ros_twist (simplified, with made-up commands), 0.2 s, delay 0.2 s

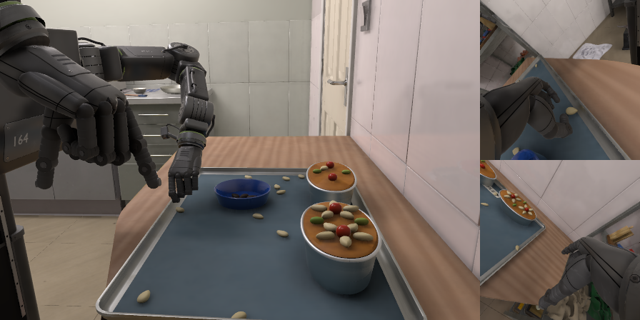R 418 -309 1166, 0 0 -100, 99 13 0, 61, tips 12 -11 103, 13 89 104, 5 36 62, -8 33 55, -18 33 50. L 323 139 958, 0 1 -100, 1 100 1, 14, tips 14 -20 90, 14 -58 92, 5 -36 62, -8 -34 55, -18 -33 50. Base. Camera 607 -600 1273, -19 94 -28, 98 19 -2

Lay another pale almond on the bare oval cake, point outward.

right_twist: {linear: {x: 0.000, y: 0.000, z: 0.000}, angular: {x: 0.00, y: 0.00, z: 0.00}}
right_gripper: {position: 0.061}
right_thumb: {thumb_x: 0.000, thumb_y: 0.000, thumb_z: 0.000}
right_index: {index_x: 0.000, index_y: 0.000, index_z: 0.000}
right_middle: {middle_x: 0.000, middle_y: 0.000, middle_z: 0.000}
right_ring: {ring_x: 0.000, ring_y: 0.000, ring_z: 0.000}
right_little: {little_x: 0.000, little_y: 0.000, little_z: 0.000}
left_twist: {linear: {x: 0.000, y: 0.000, z: 0.000}, angular: {x: 0.00, y: 0.00, z: 0.00}}
left_gripper: {position: 0.014}
left_thumb: {thumb_x: 0.000, thumb_y: 0.000, thumb_z: 0.000}
left_index: {index_x: 0.000, index_y: 0.000, index_z: 0.000}
left_middle: {middle_x: 0.000, middle_y: 0.000, middle_z: 0.000}
left_ring: {ring_x: 0.000, ring_y: 0.000, ring_z: 0.000}
left_little: {little_x: 0.000, little_y: 0.000, little_z: 0.000}
cmd_vel: {linear: {x: 0.000, y: 0.000}, angular: {z: 0.00}}
